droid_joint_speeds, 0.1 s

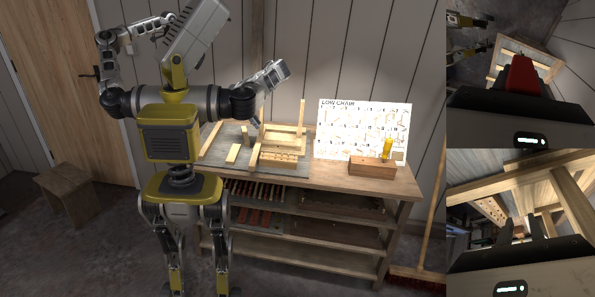R joints 97 28 -124 90 -99 92 -21, 463 -272 933, -4 -59 -81, 99 -12 4, 31. L joints 124 24 -103 75 -60 99 141, 479 116 1225, 0 -2 -100, 100 1 -1, 42. Torso joints 471. Base. Camera -858 -282 1620, 84 12 -53, 12 -99 -4

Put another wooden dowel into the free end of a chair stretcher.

[-0.03, 0.57, -0.05, 0.55, -0.18, -0.39, 0.08, 0.82, 0.00, 0.00, 0.00, 0.00, 0.00, 0.00, 0.00, 0.71, 0.000, 0.000, 0.000, 0.00]
